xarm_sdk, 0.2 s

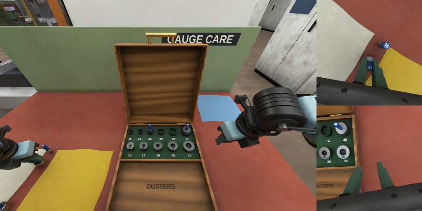R 406 -234 152, 26 4 -96, 17 -99 1, 34. L 384 494 45, 24 9 -97, 35 -94 0, 12. Base. Head 0 41. Camera 175 0 518, 75 0 -66, 0 -100 0
right.set_servo_cartesian([405.8, -234.1, 151.6, 179.5, -15.4, 9.9])
right.set_gripper_position(264)
left.set_servo_cartesian([384.3, 493.8, 45.1, -180.0, -15.1, 20.3])
left.set_gripper_position(95)
base.move(0.0, 0.0, 0.0)
head.move(0.1, 41.3)

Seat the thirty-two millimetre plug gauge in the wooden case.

left.set_servo_cartesian([384.3, 493.8, 66.1, -179.9, -15.0, 20.3])
left.set_gripper_position(0)
base.move(-0.2, -0.1, 0.0)
